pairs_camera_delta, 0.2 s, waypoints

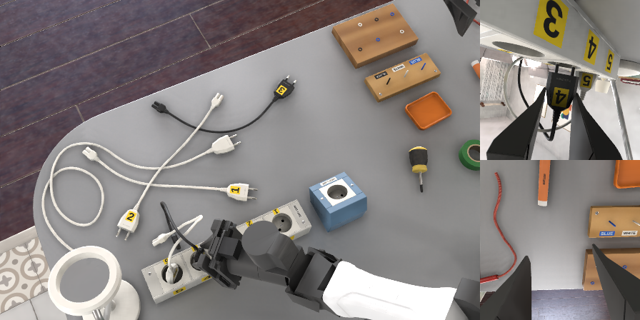R 487 -284 1200, -6 42 91, -80 53 -30, 75. L -66 171 1021, -86 -10 51, -33 86 -39, 34. Camera 1082, 3 -41 -91

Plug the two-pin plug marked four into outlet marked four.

R: position x=+0 y=+0 z=+0 | L: position x=+0 y=+0 z=+2 rotation rx=+0.1 ry=+0.2 rz=+0.2 grip=-10
